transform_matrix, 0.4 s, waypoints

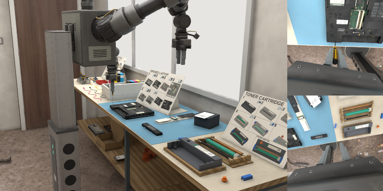R 450 -290 1242, 0 0 -100, -1 -100 0, 30. L 362 425 959, 0 0 -100, -24 -97 0, 14. Base. Camera -498 -1609 1457, 47 85 -24, 88 -48 0
right matrix: 1.000 -0.005 0.001 0.450 -0.005 -1.000 -0.001 -0.290 0.001 0.001 -1.000 1.242; gripper: 0.030
left matrix: 0.972 -0.236 0.002 0.362 -0.236 -0.972 -0.003 0.425 0.003 0.002 -1.000 0.959; gripper: 0.014
base: 0.000 0.000 0.000

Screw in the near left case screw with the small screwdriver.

right matrix: 1.000 -0.005 0.001 0.449 -0.005 -1.000 -0.001 -0.291 0.001 0.001 -1.000 1.242
left matrix: 0.752 0.659 -0.003 0.363 0.659 -0.752 0.002 0.422 -0.001 -0.004 -1.000 0.959; gripper: 0.000
